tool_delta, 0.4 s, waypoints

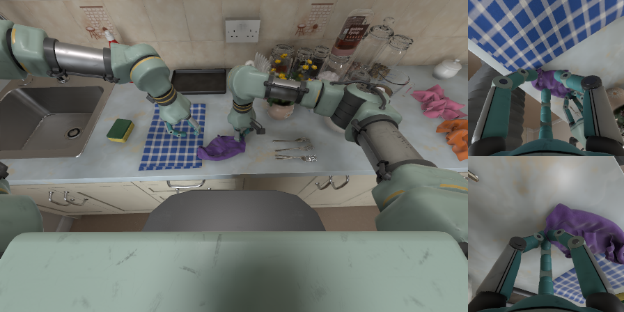R 26 534 395, 0 100 0, -99 0 -17, 0, tips 0 -5 147, 8 5 147, -5 3 148. L -151 464 371, 17 98 8, 0 -8 100, 33, tips 0 24 147, 21 -12 147, -21 -12 146. Base. Head 0 60. Camera 1485, 0 87 50, 100 0 0

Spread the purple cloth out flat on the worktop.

R500498484500500500556t500535472i459476457m541477455 L500500500500500500499t500500500i500500500m500500500 B500500500
